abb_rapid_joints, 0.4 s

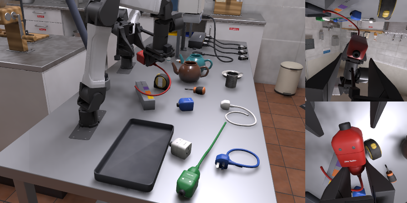R joints 50 11 92 71 80 84, 227 9 134, -7 20 -98, 57 82 12, 34. L joints 98 -41 150 6 149 16, 167 48 171, 79 -58 -22, 61 79 10, 62. Camera 370 -1062 488, -10 89 -45, 99 13 3
T_ROB_R: MoveAbsJ [49.5,11.1,92.0,70.8,79.5,84.2], vmax, fine, tool0;
T_ROB_R: g_MoveTo 33.6;
T_ROB_L: MoveAbsJ [97.8,-41.4,150.2,5.9,149.0,15.7], vmax, fine, tool0;
T_ROB_L: g_MoveTo 61.7;

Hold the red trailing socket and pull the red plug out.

T_ROB_R: g_MoveTo 23.5;
T_ROB_L: MoveAbsJ [93.1,-33.8,149.5,-1.1,147.2,9.6], vmax, fine, tool0;
